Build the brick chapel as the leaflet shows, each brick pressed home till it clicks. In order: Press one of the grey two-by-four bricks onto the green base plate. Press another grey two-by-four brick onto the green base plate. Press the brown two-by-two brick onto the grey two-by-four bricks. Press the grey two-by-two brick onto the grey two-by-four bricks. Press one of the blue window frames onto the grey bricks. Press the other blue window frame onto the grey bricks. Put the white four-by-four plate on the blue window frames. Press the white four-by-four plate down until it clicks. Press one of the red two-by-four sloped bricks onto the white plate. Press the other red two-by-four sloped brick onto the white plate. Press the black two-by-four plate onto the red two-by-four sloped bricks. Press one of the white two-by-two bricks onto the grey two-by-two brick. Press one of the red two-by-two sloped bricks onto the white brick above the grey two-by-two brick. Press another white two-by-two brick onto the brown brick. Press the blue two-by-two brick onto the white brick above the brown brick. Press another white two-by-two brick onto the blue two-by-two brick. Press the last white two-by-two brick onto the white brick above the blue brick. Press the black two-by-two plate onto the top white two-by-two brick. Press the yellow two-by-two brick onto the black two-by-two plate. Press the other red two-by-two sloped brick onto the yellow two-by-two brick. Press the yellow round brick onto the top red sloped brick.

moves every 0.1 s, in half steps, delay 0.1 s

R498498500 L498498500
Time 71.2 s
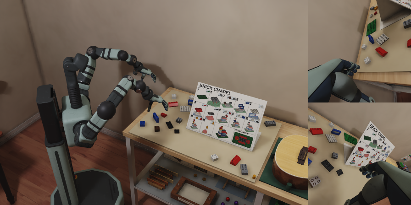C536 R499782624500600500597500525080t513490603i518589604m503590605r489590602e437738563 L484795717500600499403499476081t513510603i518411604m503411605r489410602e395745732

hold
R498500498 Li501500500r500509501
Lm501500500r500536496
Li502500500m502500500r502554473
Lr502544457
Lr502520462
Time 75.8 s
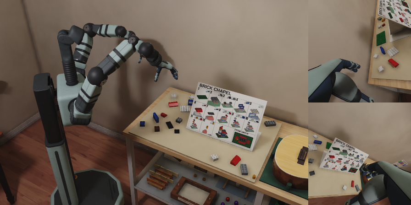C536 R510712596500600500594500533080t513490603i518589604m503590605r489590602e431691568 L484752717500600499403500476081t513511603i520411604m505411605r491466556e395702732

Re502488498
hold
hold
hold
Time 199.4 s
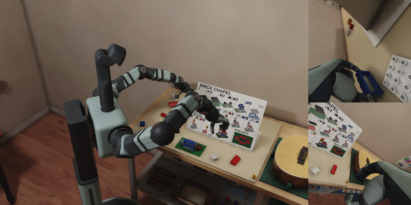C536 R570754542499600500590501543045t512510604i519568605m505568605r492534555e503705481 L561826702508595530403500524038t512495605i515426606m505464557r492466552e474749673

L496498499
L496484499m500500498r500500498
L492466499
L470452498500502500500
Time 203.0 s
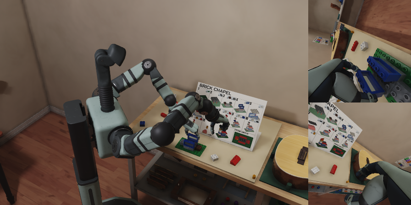C536 R570754542499600500590501543045t512510604i519568605m505568605r492534555e503705481 L550817603517594528414500551038t515495605i515426606m505462553r492464547e487725644

L495506503502500498500e504510501
L498506502
L498504500
L498502502
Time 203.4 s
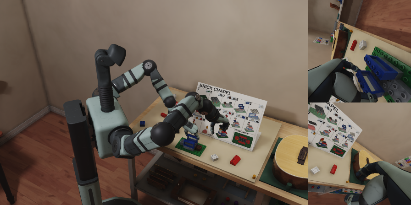C536 R570754542499600500590501543045t512510604i519568605m505568605r492534555e503705481 L550819603518594529414500551038t515495605i515426606m505462553r492464547e488726644

hold
hold
L498504502t504462491
L496508501
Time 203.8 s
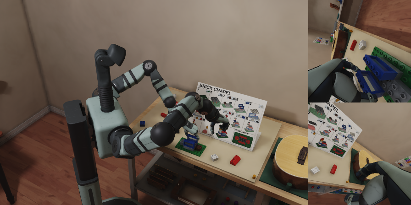C536 R570754542499600500590501543045t512510604i519568605m505568605r492534555e503705481 L550819603518594530414500551038t515495605i515426606m505462553r492464547e488726644

L496510501
L495514503
L495516503
L495518503
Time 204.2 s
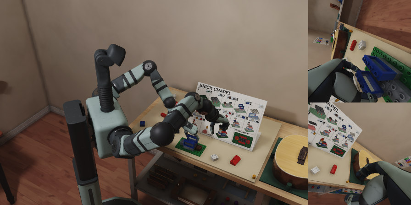C536 R570754542500600500590501543045t512510604i519568605m505568605r492534555e503705481 L549820603518594529414501551038t515495605i514426605m505462553r492464547e488727644

hold
L495514503
hold
hold
L498506502t503480498i500520498
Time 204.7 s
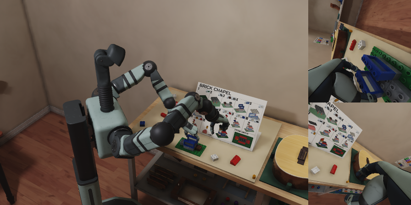C536 R570754542500600500590501543045t512510604i519568605m505568605r492534555e503705481 L549820603519594530414501551038t514495605i514426605m505462553r492464547e488727644

L498498500t500499500i500500501
L500498498t500501500i500499500
L498498500500500498500
Lt500499500i501500500
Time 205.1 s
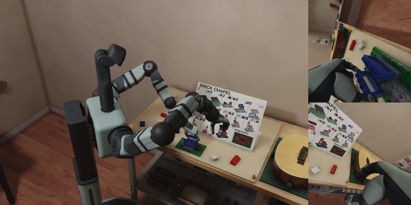C536 R571754542499600500590501543045t512510604i519568605m505568605r492534555e503705481 L550820603518594530414500551042t513498604i514424605m505462553r492464547e488726643

L496494499t501500500i500499500
L494482497t500504500i500496500
L488470500498500500500t500509500i500492500m500501504r500501504
L472460522496496501500t499510500i499490499m500500505r500502505
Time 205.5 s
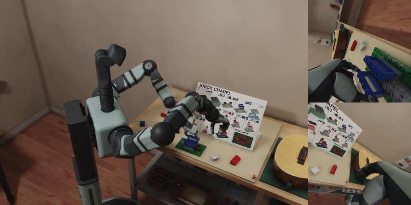C536 R570754542499600500591501543045t512510604i519568605m505568605r492534555e503705481 L549817602519594530414501552046t514500604i514420605m505463553r492464547e488725643

L456456550493490503500i499494499m500499506r500502506
L447464571491486505500i499499500m500500505r500501504
L445474585491484505500m500501504r500500503e438486578
L448478593491484505500m500501503
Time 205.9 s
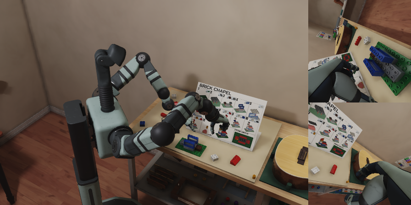C536 R570754542499600500590501543045t512510604i519568605m505568605r492534555e503705481 L538809617513596525410501543057t513508604i513414605m505463560r492466554e475718657

L451482596491484505500
L459486597489484504500
L471490601489484504500
L480494604491484505500
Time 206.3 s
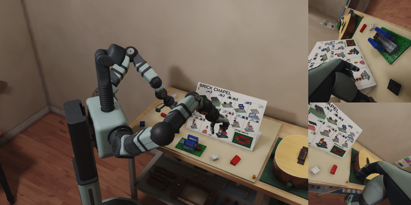C536 R570754542499600500590501543045t512510604i519568605m505568605r492534555e503705481 L530806638508598519405501531057t513508604i513415605m505464562r492466555e457719673

L490498606491484505500e438530547
L500504605491484505500
L508510606491484505500
L519514602490484502500
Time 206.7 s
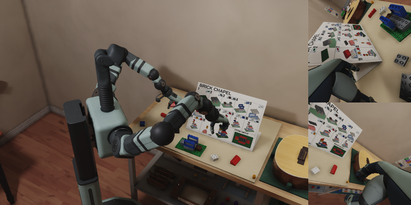C536 R570754542499600500590501543045t512510604i519568605m505568605r492534555e503705481 L529806661502599512402500520057t513508604i513415605m505464562r492466555e446725681

L528520599490484500500
L534524594492484501500
L541528593492484501500
L543532589490484500500
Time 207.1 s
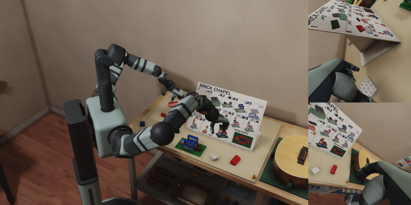C536 R570754542500600500590501543045t512510604i519568605m505568605r492534555e503705481 L536811680500600506400500509057t513508604i513415605m505464562r492466555e447729683

L540532583490486500500
L525530552494490499500
L507526519
L499512504
